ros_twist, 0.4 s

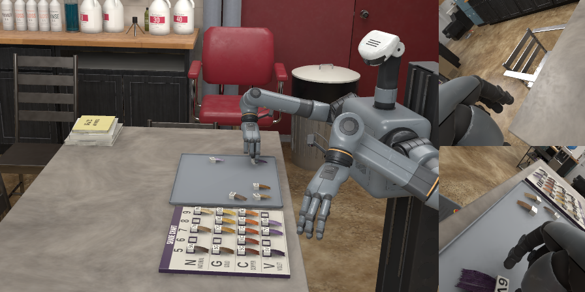R 303 -500 791, 1 4 -100, 21 98 4, 23, tips 17 19 123, 26 73 125, 6 44 75, -13 40 67. L 434 442 1003, 0 0 -100, -71 -70 0, 96, tips 17 13 122, 29 -106 123, 6 -107 125, -18 -107 121. Base. Camera 944 1599 1633, -22 -91 -34, -97 22 2

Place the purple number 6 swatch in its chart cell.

right_twist: {linear: {x: 0.000, y: 0.000, z: -0.019}, angular: {x: 0.00, y: 0.00, z: 0.00}}
right_gripper: {position: 0.000}
right_thumb: {thumb_x: 0.000, thumb_y: 0.023, thumb_z: 0.000}
right_index: {index_x: -0.003, index_y: -0.025, index_z: 0.000}
right_middle: {middle_x: 0.000, middle_y: 0.000, middle_z: 0.000}
right_ring: {ring_x: 0.000, ring_y: 0.000, ring_z: 0.000}
left_twist: {linear: {x: 0.000, y: 0.000, z: 0.000}, angular: {x: 0.00, y: 0.00, z: 0.00}}
left_gripper: {position: 0.096}
left_thumb: {thumb_x: 0.000, thumb_y: 0.000, thumb_z: 0.000}
left_index: {index_x: 0.000, index_y: 0.000, index_z: 0.000}
left_middle: {middle_x: 0.000, middle_y: 0.000, middle_z: 0.000}
left_ring: {ring_x: 0.000, ring_y: 0.000, ring_z: 0.000}
cmd_vel: {linear: {x: 0.000, y: 0.000}, angular: {z: 0.000}}
